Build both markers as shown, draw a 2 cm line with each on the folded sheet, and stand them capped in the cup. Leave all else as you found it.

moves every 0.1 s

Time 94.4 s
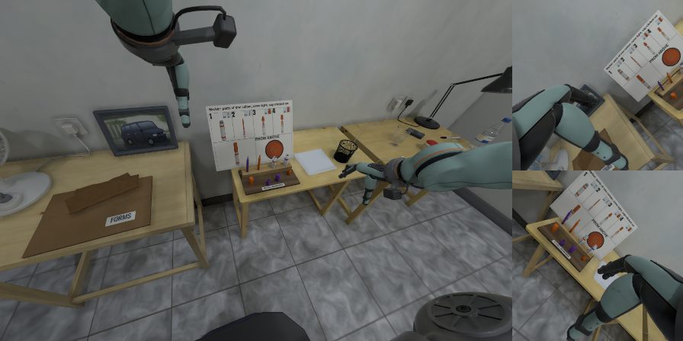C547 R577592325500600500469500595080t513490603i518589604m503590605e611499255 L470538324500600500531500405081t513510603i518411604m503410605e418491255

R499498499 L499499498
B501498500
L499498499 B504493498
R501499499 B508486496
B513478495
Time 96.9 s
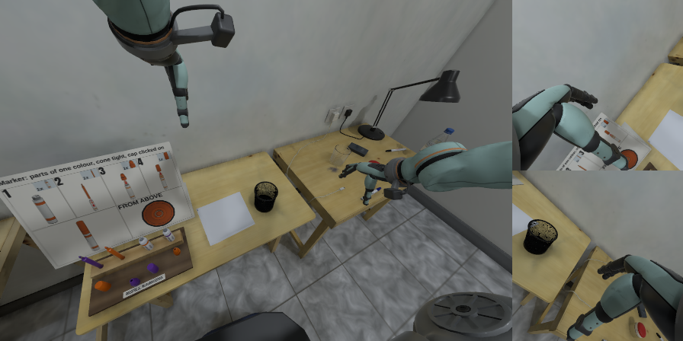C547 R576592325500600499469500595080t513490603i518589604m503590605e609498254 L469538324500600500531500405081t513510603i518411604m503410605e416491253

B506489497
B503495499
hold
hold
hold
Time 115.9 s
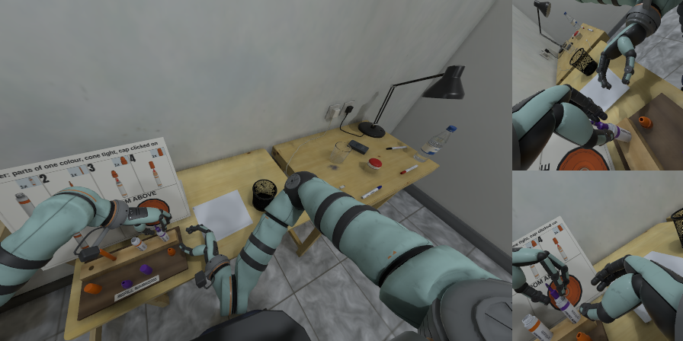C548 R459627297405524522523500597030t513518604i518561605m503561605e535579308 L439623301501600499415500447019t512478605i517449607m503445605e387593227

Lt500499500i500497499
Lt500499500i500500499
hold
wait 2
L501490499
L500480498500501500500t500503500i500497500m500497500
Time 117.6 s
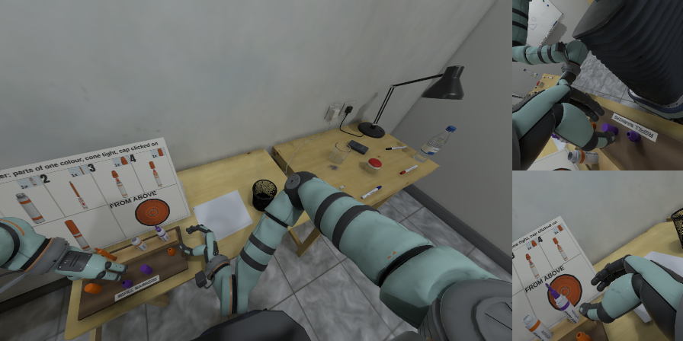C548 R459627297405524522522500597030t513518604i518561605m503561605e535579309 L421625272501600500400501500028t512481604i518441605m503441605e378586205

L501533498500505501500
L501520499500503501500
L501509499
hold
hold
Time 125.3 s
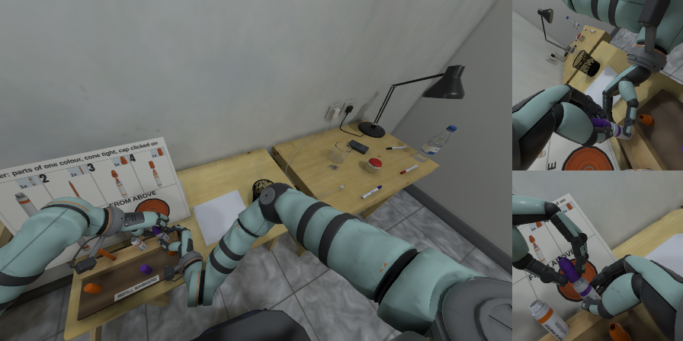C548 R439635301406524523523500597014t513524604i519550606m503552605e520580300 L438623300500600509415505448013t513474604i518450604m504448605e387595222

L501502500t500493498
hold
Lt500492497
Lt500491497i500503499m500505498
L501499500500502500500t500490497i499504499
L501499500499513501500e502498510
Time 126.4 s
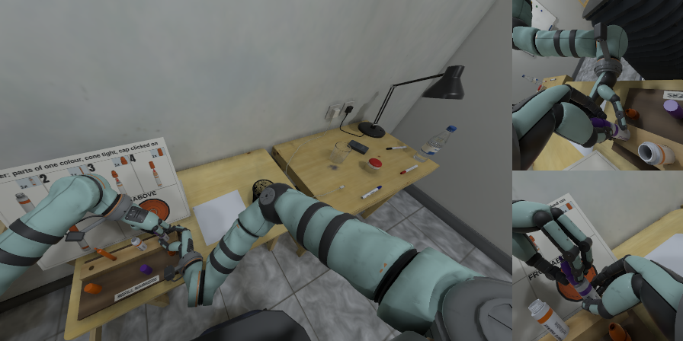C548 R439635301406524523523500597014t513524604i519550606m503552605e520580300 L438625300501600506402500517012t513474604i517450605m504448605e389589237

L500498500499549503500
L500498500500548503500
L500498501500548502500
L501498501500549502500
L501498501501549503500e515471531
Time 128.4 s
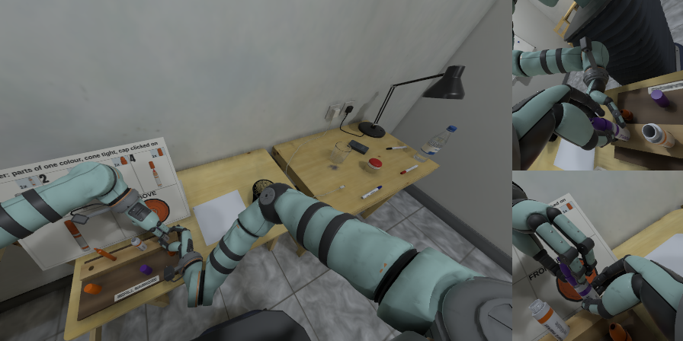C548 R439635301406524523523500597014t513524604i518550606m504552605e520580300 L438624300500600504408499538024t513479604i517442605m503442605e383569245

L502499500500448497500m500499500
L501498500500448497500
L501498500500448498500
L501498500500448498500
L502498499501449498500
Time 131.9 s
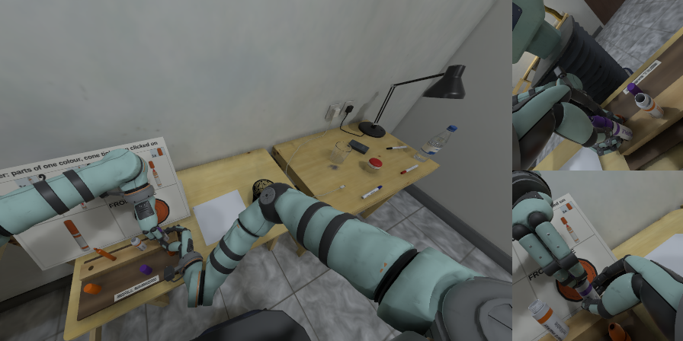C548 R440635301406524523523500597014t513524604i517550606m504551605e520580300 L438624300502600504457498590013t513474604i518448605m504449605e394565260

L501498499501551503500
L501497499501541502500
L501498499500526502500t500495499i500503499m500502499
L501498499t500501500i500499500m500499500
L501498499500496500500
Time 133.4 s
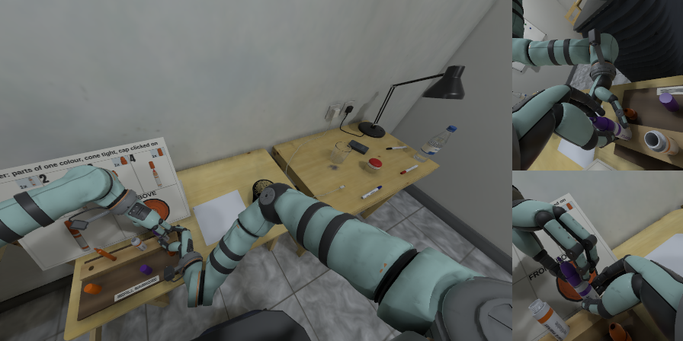C548 R439635301406524523523500597014t513524604i517550606m504551605e520580300 L438625301501600504401500515026t513480605i518442606m504442605e381567243

L500498500500449498500
L500499500500449498500
L501499499500450498500
L502498498500452498500
L503498498501452498500
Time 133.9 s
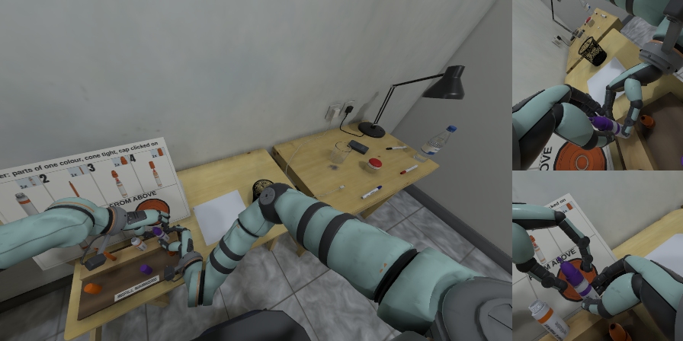C548 R439635301406524523523500597014t513524604i517550606m504551605e520580300 L438625301500600503431502428026t513480605i518442606m504442605e375563230

L502498499501451498500
L501498500501449498500
L501498500501448499500
L501497500501448499500
L501497500501452500500t500494500i500506500m500505500
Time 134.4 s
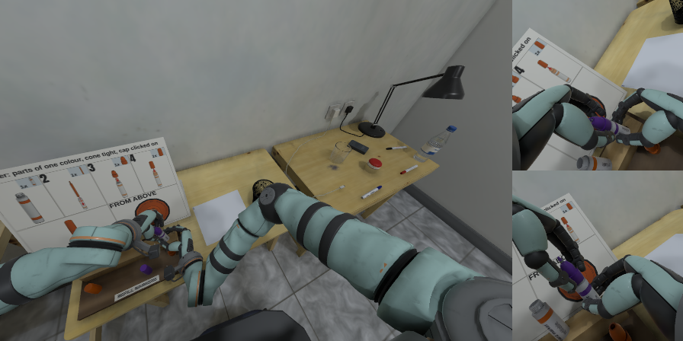C548 R439635301406524523523500597014t513524604i517550606m504551605e520580300 L438625301502600503511503401026t513480605i518442606m504442605e381579233

L501498500500460500500e526526524
L501498500500472501500t500494500i500506500m500505500
L501497500501487502500t500495500i500507500m500506500
Lt500500499i499502500m500505500
L501498499500499501500t501497499i499503499m500501499
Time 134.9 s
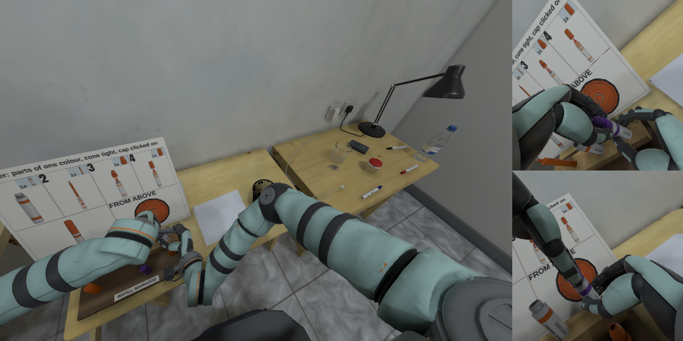C548 R439635301406524523523500597014t513524604i517550606m504551605e520580300 L438624301501600504559503420015t512476605i518448606m504449606e389587239

Lt501492498i499504498m500501499
Rt502519493i499486494 Lt502487497i500507498
L501498499500506500500t502486496i500508497m500503498
L501498499500519500500
L501498499500533501500t501488497i499509497m500504498
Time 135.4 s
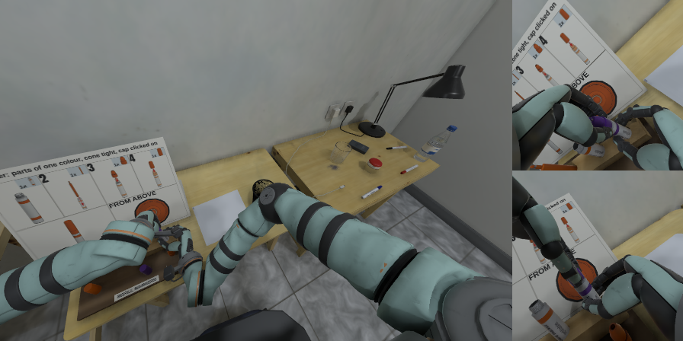C548 R439635301406524523523500597014t513524604i517550606m504551605e519580300 L438624301501600504549503413013t513474604i518448606m504449605e386585237

L502498499500546502500
L502498499500555502500
L501498499500558501500
L501498499501556501500e486460495
L501498499501551500500
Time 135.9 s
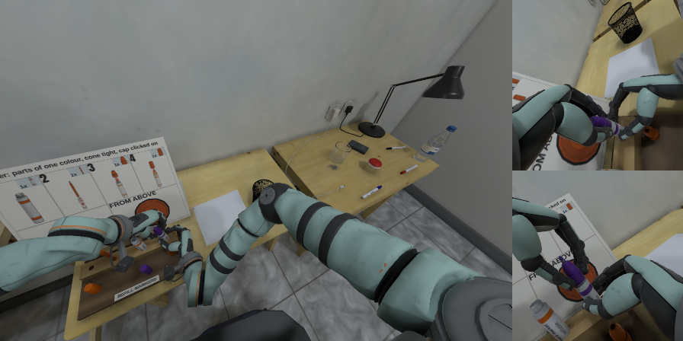C548 R439635301406524523523500597014t513524604i516550605m504552605e520580300 L438625301499600503453502412013t513474605i518449606m504449605e375567229

L500498500500548500500
L500498500501548501500
L501497500501550501500
L502497499500554501500
L502498499500556501500t499488496m500503499
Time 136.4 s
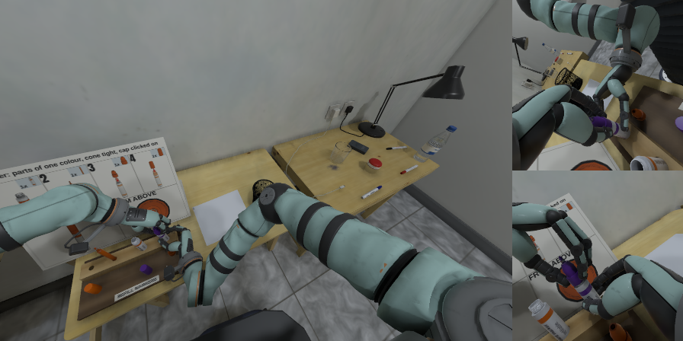C548 R439635301406524523523500597014t513524604i516550605m504552605e520580300 L438625301500600504401501487013t513474605i518449606m504449605e378562238

L502498499500557501500
L502497499500557502500
L502497499500557503500e530496541
L502498499500557503500
L502498499500557503500
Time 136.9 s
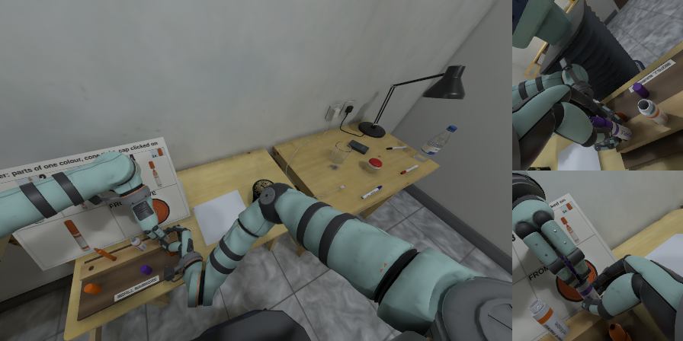C548 R440635301406524523523500597014t513524604i516550605m504551605e520580300 L438625300502600504442498582013t512474604i518449606m503448605e392563258

L501497499501556503500e528492528
L501497499501549503500
L501497499500538503500t501490497i500507498
L501498499500522502500t500496499i500503499m500501500
Lt500501500i500499500m500499500
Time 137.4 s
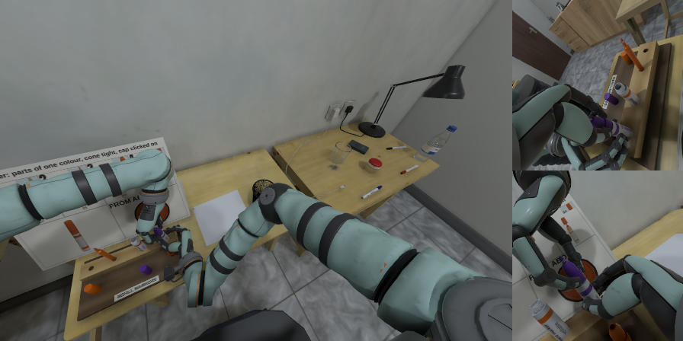C548 R439635301406524523523500597014t513524604i516550605m504551605e519580300 L438625300502600504516496599014t512475605i518449606m503448605e401561267

L501498499500494500500t500501500
Rt501519494i500487495 L501498499500484499500t500501500i500498500m500498500
L501498499500470499500t500502500i500498500m500497500
L501498499499457499500t500504500i500495500m500495500
L501499499499451498500i500495500
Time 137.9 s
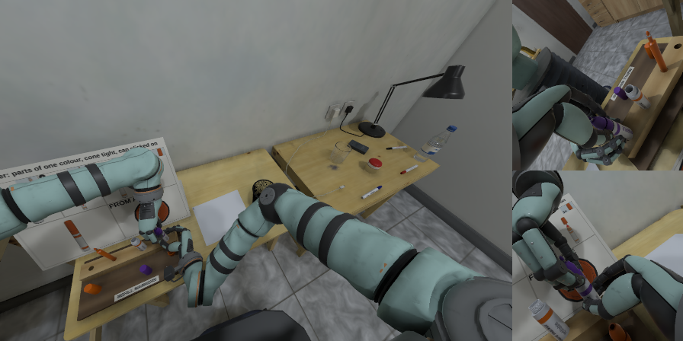C548 R439635301406524523523500597014t512524604i516550605m504551605e519580300 L438624300501600504473496596020t512478605i518445606m503445605e397561263

L501499499500449497500t501502500m500497500
L500498499500448498500e474502472
L500498499499448498500
L501498500500449497500
L501498500500449497500i499501500
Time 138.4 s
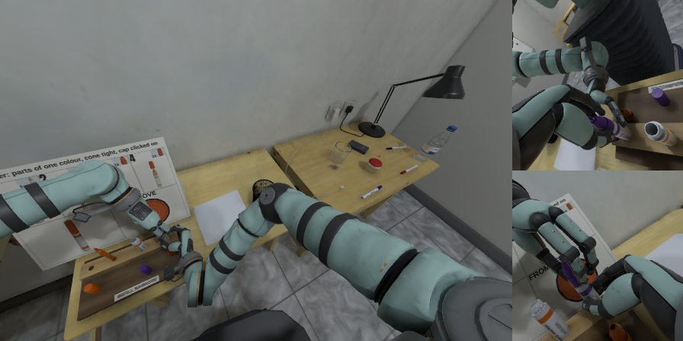C548 R439635301406524523523500597014t512524604i516550605m504551605e520580300 L438624300500600504405499531026t512480605i518441606m503442605e383562247

L501499500500448497500e480493468
L500499499500448498500
L500498499500452498500
L501498499501456498500
L503499498500457498500e496505486
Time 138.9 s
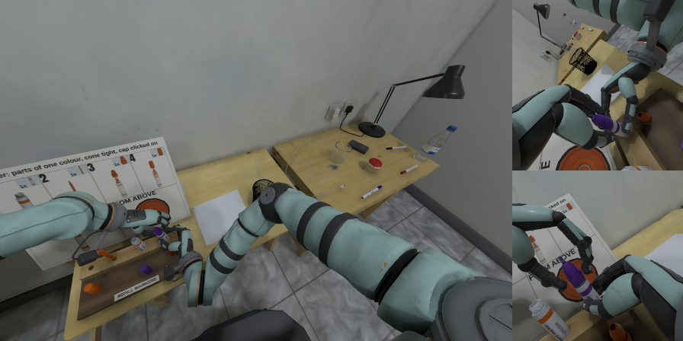C548 R439635301406524523523500597014t512524604i516550605m504551605e520580300 L438625301500600503419502441025t512480605i517442606m503442605e375556234

L503499498500456498500
L501498499501453498500
L501498500501450498500
L501498501501448499500
L501498501501448499500
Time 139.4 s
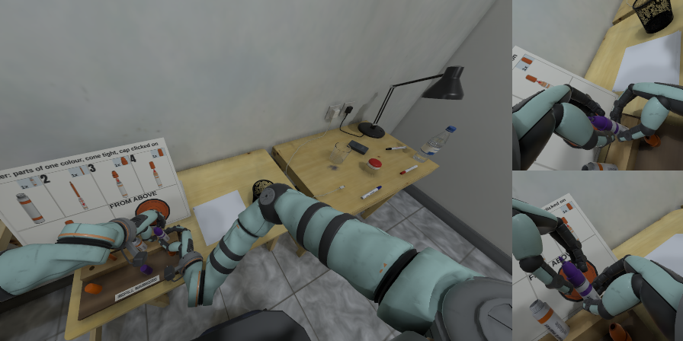C548 R439636301406524523523500597014t512524604i516550605m504552605e520580300 L438625301502600502497502400025t512480605i517442606m503442605e377571232

L501497500501451499500t500495500i500506500m500504500
L501497499500458500500t500494500i500507500m500505500
L501498499500469501500t500494500i500507500m500505500
L502498500500484501500t500499500i500507500m500506500
Li500502499m500505500
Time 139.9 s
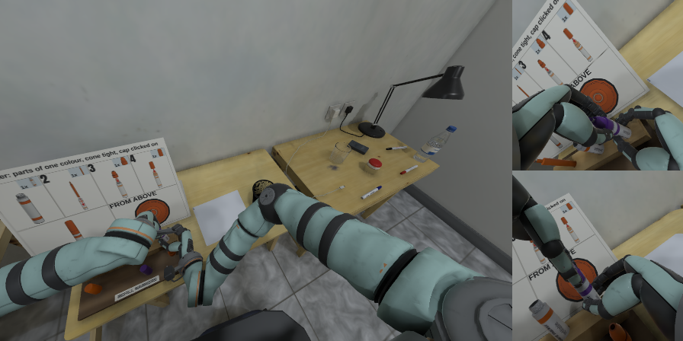C548 R439636301406524523523500597014t512524604i516550605m504551605e519580300 L438625301502600503559502420016t512476605i517448607m503448605e387583241

Lm500506500
Lm500506500
L501499499501504501500t501496499i500503499m500501499
L501499499501516502500t502492498i500506499m500501499
L501499499500530502500t502488497i500508498m500501498
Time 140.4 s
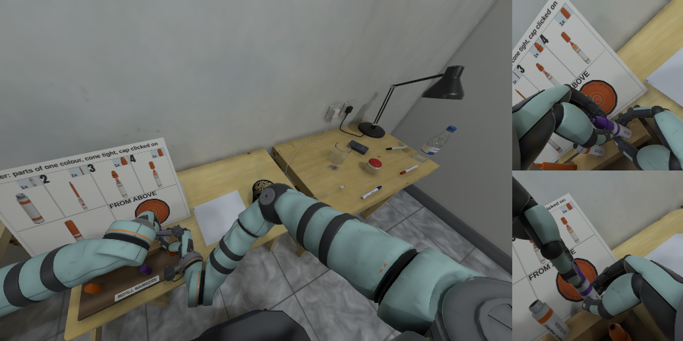C548 R439636301406524523523500597014t512524604i516550605m504552605e519580300 L438625301500600504551503414014t512477605i518449606m503452605e385582240

L501499499500544502500m500502499
L502499499501553502500t501488497i500509497m501503499e475465476
L502499499501557501500t501488497i499510497
L501499499500556501500
L501499499500550500500
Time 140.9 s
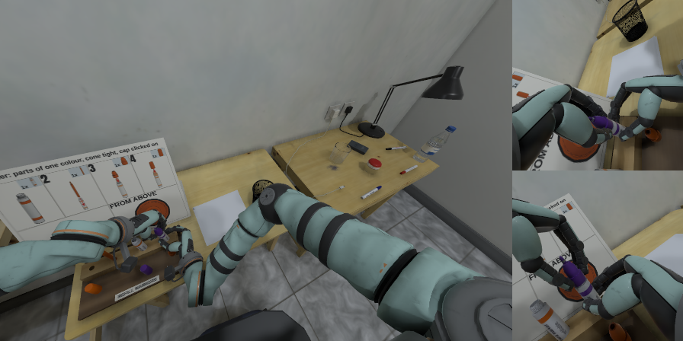C548 R439636301406524523523500597014t512524604i516550605m504552605e520581300 L438625301499600504458503410013t511475605i518449606m504451605e375564231

L501499499500544500500m500504498e499468513
L500499500501541501500
L500499500501541501500e505502513
L501498499500544501500
L502499498499549501500
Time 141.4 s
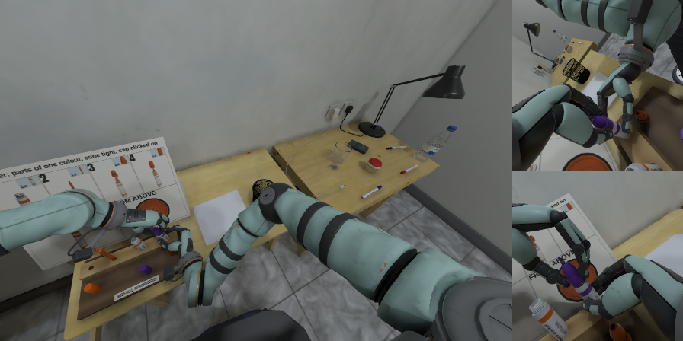C548 R439635301406524523523500597014t512524604i517550605m504552605e520580300 L438625301500600505404502470012t512475605i518449606m504452605e376557237

L502499499499554501500
L502498499500557502500
L502498499500557502500
L501499498500557503500e531499540
L501499498500557503500
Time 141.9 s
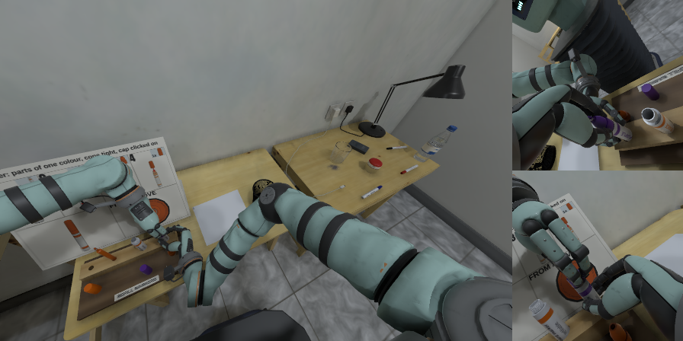C548 R439635301406524523523500597014t512524604i517550605m504551605e520580300 L438625300503600504428499569012t512475605i518449606m504452605e389561255

L501498499500557503500
L501498499501556503500
Rt503519494m500493497 L501499499501547503500
L500499499500536503500t501490497i500508497m500502499
L500498499500520503500t500496499i500503499m500501500
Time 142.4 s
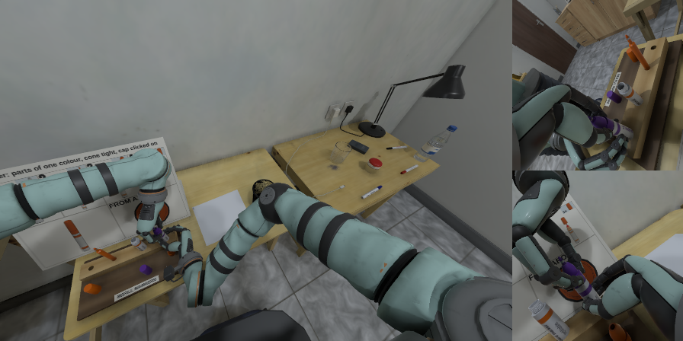C548 R439635301406524523523500597014t513524604i517550605m503551605e519580300 L438625300503600503512497599012t512476605i518449606m504452605e401560267

Lt500501500i500499500m500499500
L501498500500493500500t500501500
L501498499500482499500t500502500i500498500m500498500
L501499499500468499500t500502500i500498500m500497500
L501499499499456499500t500505500i500494500m500494500
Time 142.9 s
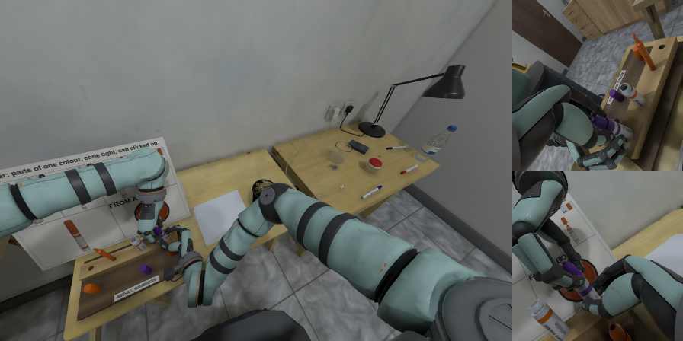C548 R439635301406524523523500597014t513524604i517550605m503551605e519580300 L438625300502600503490497599018t512478605i518447606m503450605e399560265

L501498499499450498500t501504500i500494500m500492500
L501498499500448497500t501502500i500496499e475503475
L501499499500448498500t501499500
L501499500500448498500
L500498500500449497500t500498500
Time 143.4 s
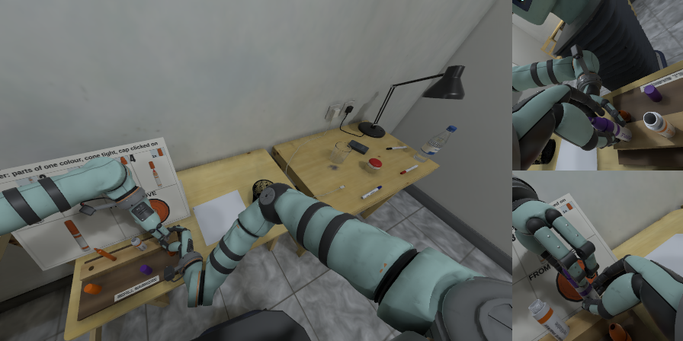C548 R439635301406524523523500597014t513524604i517550605m503551605e520580300 L439625300501600504417499555027t513481605i518442605m503442605e385562251

L500498500500449497500
L501499500500448497500e481491469
L501499499500449498500
L500498499500453498500
L501498499501457498500
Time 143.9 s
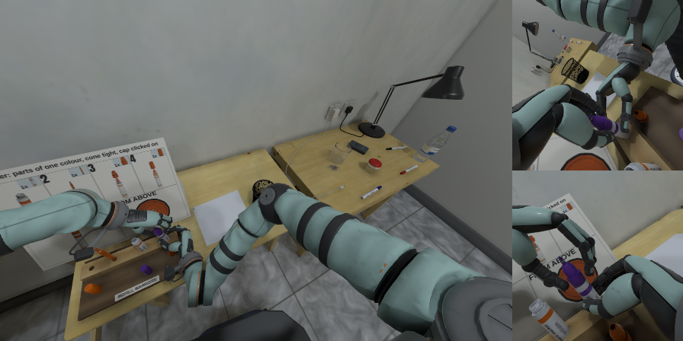C548 R439635301406524523523500597014t513524604i517550605m503551605e520580300 L438626301500600504411502455025t513480605i518442605m503442605e376556236

L502498498500458498500e495505486
L503498498500457498500
L502498499501455498500
L501497500501452498500
L501497501501449499500
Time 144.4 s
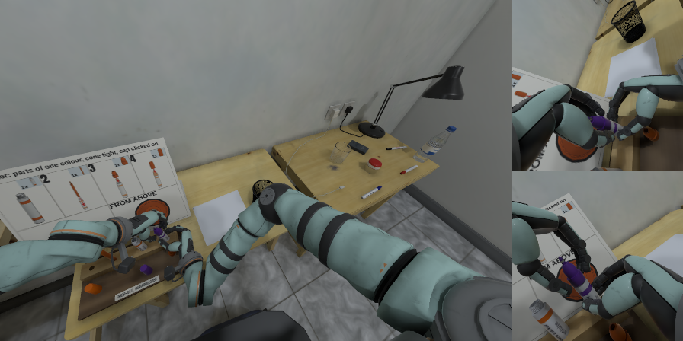C548 R439636301406524523523500597014t513524604i517550605m503551605e520580300 L438625301501600503475503403025t513479605i518442605m503442605e375566231

L501498501501448499500
L501498500501450499500t500496500i500503500m500504500
L501498500501457500500t500494500i500504500m500505500
L501498500500467501500i500504500m500505500
L501498499500482501500t500494500i500504500m500505500
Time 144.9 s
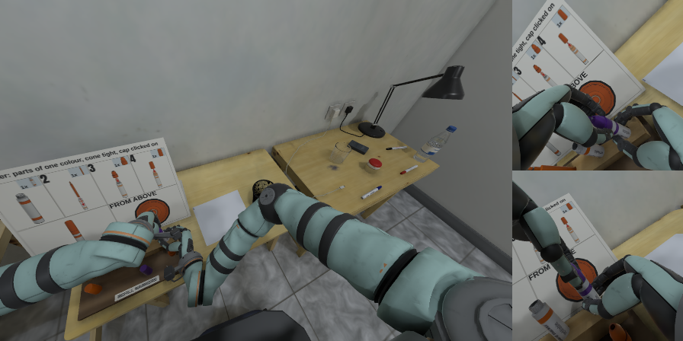C548 R439636301406524523523500597014t513524604i516550605m503551605e519580300 L438625301501600504556502417018t512476605i518445605m503446605e386582241

Lt500500499i500504500m500505500
Li500499500m500505500
Rt501519494i501487496 Lt501496499i500501500m500501500
L502498500500503501500t501490498i500503499m500500499
L502498500500515501500t502486497i499507498m500501498
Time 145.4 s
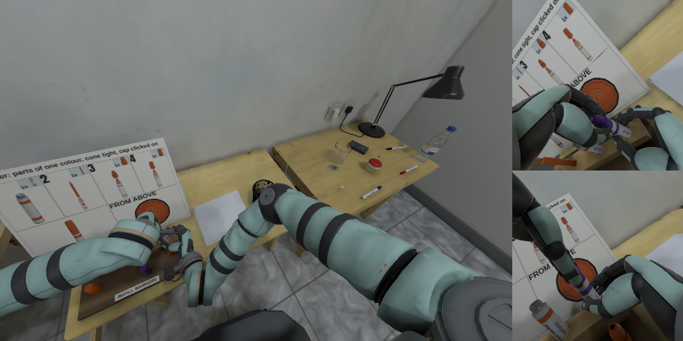C548 R439636301406524523523500597014t513524604i518551606m503551605e520580300 L438625301500600504559503419015t512475604i518446605m503449606e387583242

L501498499500529500500t501490498i499505499
L500498499500542501500m500504499
L501498500500552501500t501490497i500506498
L502498500501557501500t501489497i500507498m501504499e479461482
L502498499501556501500
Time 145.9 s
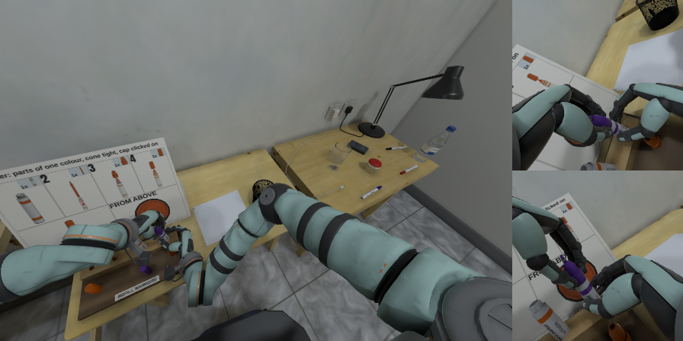C548 R440635301406524523523500597014t513525604i519551606m503552605e520580300 L438625301500600503480503402013t513473605i518447605m503449605e376568231

L501498500501550501500t501488496
L501498500501545500500
L500498501500543500500
L500498501500543501500
L502497500500545501500
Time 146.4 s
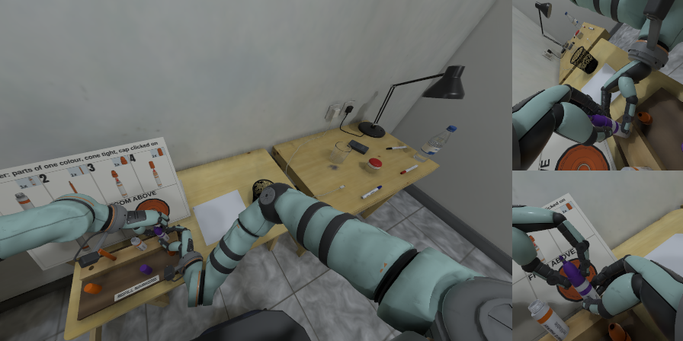C548 R439635301406524523523500597014t513524604i519551606m503552605e520580300 L438625301500600504411502454013t513473604i518447605m504449605e376555236

L504497499500550501500
L504498499500555501500
L503498499500557501500
L503498499500557502500t499489497m500504498
L503498499500557503500
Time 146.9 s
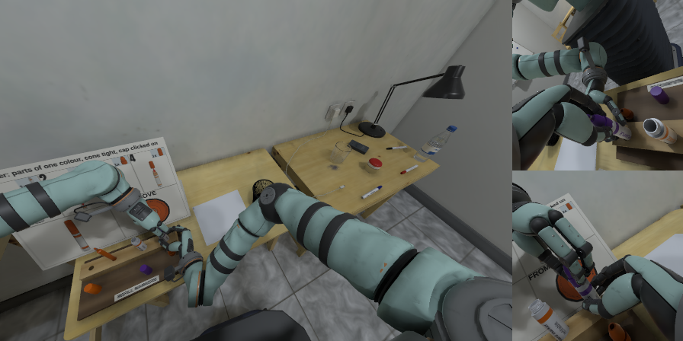C548 R440635301406524523523500597014t513524604i519550606m503552605e520580300 L438625301502600504414499552013t513473604i518447605m504449605e386562252

L502498498500557503500e532496537
Rt503519494 L502497499500557503500
L502497499500556503500
L502498499500547503500
L501498499500536502500t500490497i500505498m500503498
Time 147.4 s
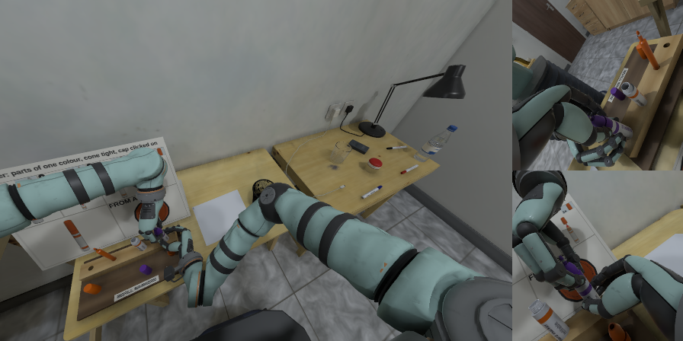C548 R440635301406524523523500597014t513524604i519550606m503551605e520580300 L438625300502600503499497600013t512473605i518447605m504449605e400560266

L501498498500521501500t500496499i500502499m500501499
L501498498500506501500t500501500i500499500m500499500
L501498499500493500500t500501500m500499500
L501498499500482500500t500502500i500498500m500498500
L501498499500468499500t500502500i500498500m500497500
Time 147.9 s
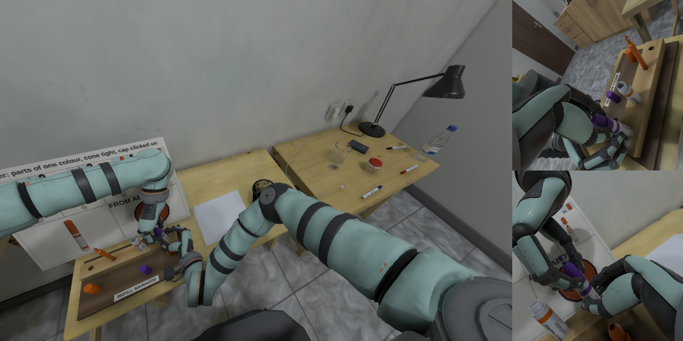C548 R439635301406524523523500597014t513524604i519550606m503551605e520580300 L438625300501600503504497600017t513476605i518445605m504448605e401560267

L501499499500456498500t500505500i500495500m500494500
L500499500499450498500i500497500
L500498500499449498500t500502500
L501498499500449498500e474502472
L501498499500449498500
